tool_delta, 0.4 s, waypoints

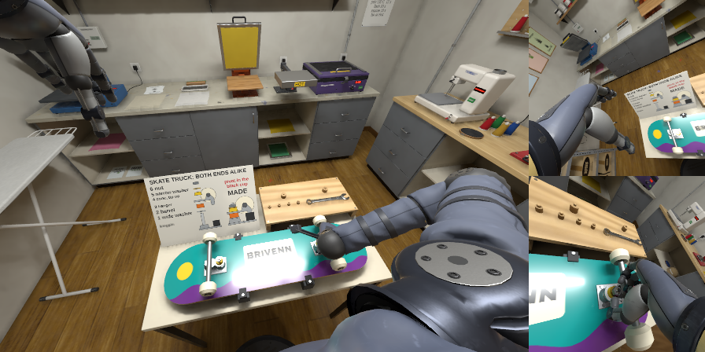R 207 670 333, 0 100 0, 42 0 91, 17, tips 17 24 107, 17 69 107, 6 44 74, -10 41 65, -21 39 59. L -236 125 267, 0 100 0, 46 0 -89, 96, tips 15 12 123, 21 -106 124, 4 -106 125, -13 -107 122, -28 -104 102. Base. Camera 1629, 0 70 72, 100 0 0

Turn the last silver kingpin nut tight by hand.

R501504440500500502523t497485509i498515510m500500500r500500500l501499500 L500500500 B500500500
